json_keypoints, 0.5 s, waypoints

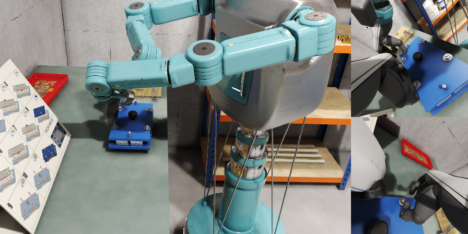R 481 -144 77, 0 0 -100, 49 -87 0, 10, tips 18 29 107, 18 65 108, 6 43 74. L 538 -32 77, 0 0 -100, 45 89 0, 11, tips 17 -29 106, 18 -65 108, 6 -44 74. Base. Camera 799 901 635, -40 -78 -49, -90 43 5
{"right": {"points": [480.9, -143.9, 197.5, 474.1, -130.6, 77.5, 488.8, -157.0, 77.5], "thumb": [17.6, 29.1, 106.7], "index": [17.7, 65.5, 107.6], "middle": [5.8, 43.2, 74.1]}, "left": {"points": [538.1, -31.7, 197.3, 544.9, -18.5, 77.2, 531.1, -45.9, 77.3], "thumb": [17.3, -28.9, 106.3], "index": [17.6, -65.4, 107.5], "middle": [6.3, -43.8, 73.9]}, "base": [0.0, 0.0, 0.000]}

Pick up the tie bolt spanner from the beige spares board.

{"right": {"points": [481.1, -143.8, 221.7, 474.1, -130.6, 101.7, 488.9, -157.0, 101.7], "thumb": [17.8, 29.2, 106.7], "index": [17.5, 66.0, 107.7], "middle": [5.7, 43.3, 73.7]}, "left": {"points": [538.2, -31.1, 221.7, 544.8, -18.0, 101.6, 531.0, -45.6, 101.8], "thumb": [17.2, -28.9, 106.2], "index": [17.5, -65.7, 108.2], "middle": [6.3, -43.9, 74.1]}, "base": [0.0, 0.2, 0.000]}
